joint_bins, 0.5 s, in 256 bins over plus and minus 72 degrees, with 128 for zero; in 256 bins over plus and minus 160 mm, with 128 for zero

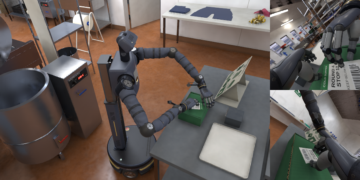R joints 55 54 -79 110 21 -13 45, 554 -89 930, 40 41 -82, 56 60 57, 31, tips 14 23 124, 21 69 125, 4 70 125, -12 70 122, -28 72 109. L joints 91 10 -122 59 9 22 88, 657 -89 934, 16 -39 -91, -32 85 -42, 51, tips 15 -14 124, 21 -79 125, 4 -79 125, -12 -80 122, -27 -82 109. Torso joints 706. Base. Camera 356 -1320 2104, -15 76 -63, 99 13 -8

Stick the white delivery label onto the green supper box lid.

129 127 128 128 128 127 128 112 130 130 128 128 128 128 128 128 128 128 128 128 128 128 128 127 127 128 127 128 129 128 149 128 128 128 128 128 128 128 128 128 128 128 128 128 128 128 128 128 128 128
